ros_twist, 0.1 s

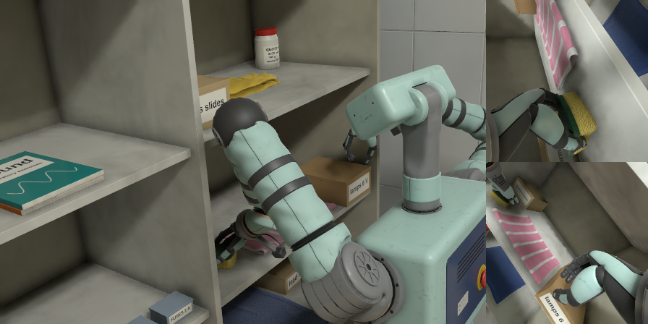R 302 -327 149, 15 -2 -99, 97 18 15, 22, tips 13 22 104, 18 57 105, 3 57 105. L 456 55 19, 53 51 -67, -65 75 6, 50, tips 13 -8 105, 18 -69 106, 3 -72 105. Camera -368 926 684, 60 -72 -35, -78 -62 -8

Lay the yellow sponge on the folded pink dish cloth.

right_twist: {linear: {x: 0.000, y: 0.000, z: 0.000}, angular: {x: 0.00, y: 0.00, z: 0.00}}
right_gripper: {position: 0.022}
right_thumb: {thumb_x: 0.000, thumb_y: 0.000, thumb_z: 0.000}
right_index: {index_x: 0.000, index_y: 0.000, index_z: 0.000}
right_middle: {middle_x: 0.000, middle_y: 0.000, middle_z: 0.000}
left_twist: {linear: {x: 0.005, y: 0.004, z: -0.002}, angular: {x: 0.00, y: 0.00, z: 0.00}}
left_gripper: {position: 0.036}
left_thumb: {thumb_x: 0.000, thumb_y: 0.013, thumb_z: 0.000}
left_index: {index_x: 0.000, index_y: -0.011, index_z: 0.001}
left_middle: {middle_x: 0.000, middle_y: 0.000, middle_z: 0.000}
